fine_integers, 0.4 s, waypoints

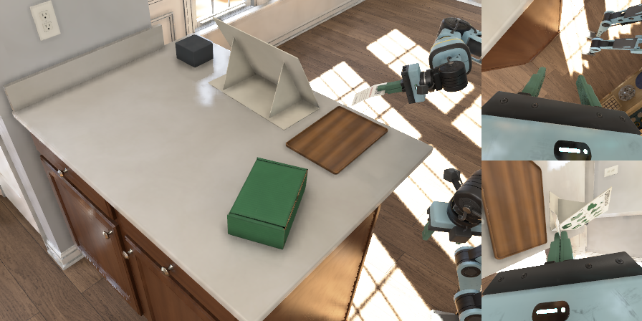R 521 -234 184, 89 -19 -42, 41 -8 91, 0. L 428 337 171, 1 -31 -95, -100 0 -1, 60. Base. Camera 770 1042 969, 12 -74 -66, -99 -15 0
52128,-23394,18447,16431,13298,8422,14,42823,33712,17114,20537,-20590,3276,6050,0,0,0

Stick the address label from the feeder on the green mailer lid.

52207,-23541,18373,16447,13302,8428,43,42882,33546,17143,20544,-20596,3254,6050,3142,2187,-20
